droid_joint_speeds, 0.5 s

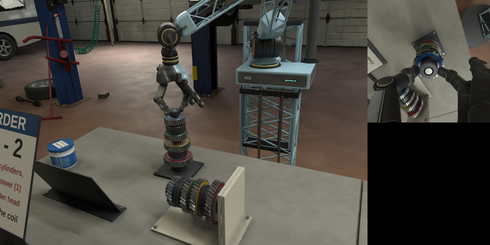R joints -26 47 -65 103 -132 -62 -23, 683 -200 1199, 0 -1 -100, -84 54 -1, 39, tips 0 -33 176, 30 99 175, 0 30 178, -30 108 171. Torso joints 695. Base. Camera 1664 372 1628, -81 -44 -40, -45 89 -7

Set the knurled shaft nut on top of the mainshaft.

[-0.11, 0.24, -0.29, -0.01, 0.26, -0.23, 1.53, 0.84, 0.000, 0.000, 0.000, 0.000, 0.000, 0.000, 0.000, 0.000, 0.000, 0.000, 0.000, 0.000, 0.000, 0.000, 0.000, 0.000]
